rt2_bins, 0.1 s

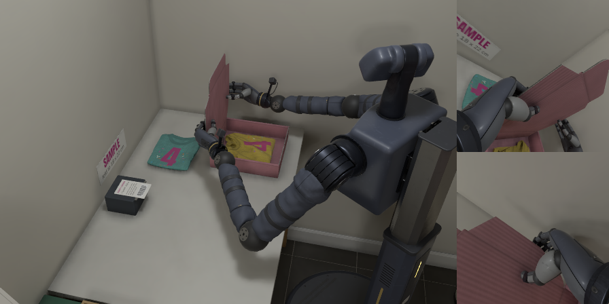R 813 -65 189, 52 86 0, 86 -52 0, 60, tips 15 10 124, 21 84 125, 4 84 126, -13 85 121, -28 87 109. L 672 146 211, 57 -82 0, -82 -57 0, 0, tips 15 -39 125, 21 -53 125, 4 -54 125, -13 -53 122, -28 -52 110. Base. Camera -474 1068 1264, 58 -51 -63, -66 -75 0

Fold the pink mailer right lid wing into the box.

0 128 128 128 128 128 127 96 128 128 128 128 128 128 128 128 128 128 128 128 128 128 128 128 128 128 128 128 128 255 128 128 128 128 128 128 128 128 128 128 128 128 128 128 128 128 128 128
